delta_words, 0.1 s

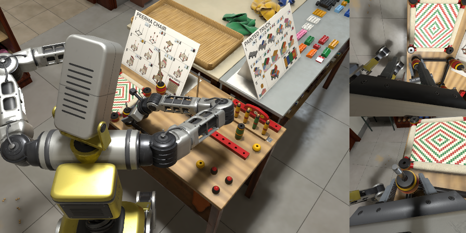R -213 1116 894, -65 72 25, 36 0 93, 57. L -310 953 915, 0 100 0, 81 0 59, 54. Base. Camera 1899, 0 78 62, 100 0 0

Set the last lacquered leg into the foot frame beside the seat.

R down 1 open 6 L right 0 B500500500
